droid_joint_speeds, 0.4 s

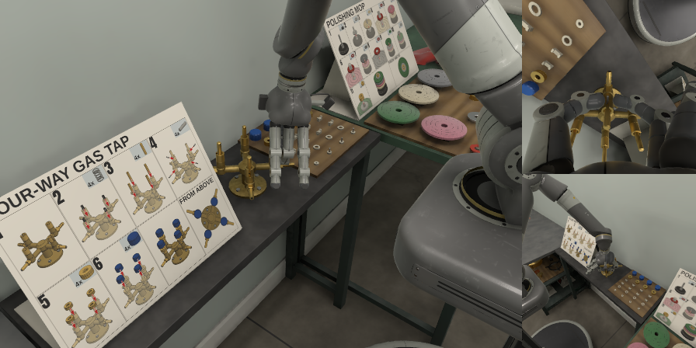R joints -24 36 -42 120 -119 -45 4, 532 -72 89, 7 8 -99, -71 71 0, 12, tips 0 -19 158, 30 124 157, 0 16 160, -30 121 160. Torso joints 754. Base. Camera 8 666 727, 49 -62 -61, -79 -62 0

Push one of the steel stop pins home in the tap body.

[0.01, 0.00, 0.00, 0.00, 0.00, 0.00, -0.02, 0.92, 0.000, 0.000, 0.000, 0.000, 0.000, 0.000, 0.000, 0.000, 0.000, 0.000, -0.005, 0.005, 0.000, 0.000, 0.000, 0.000]
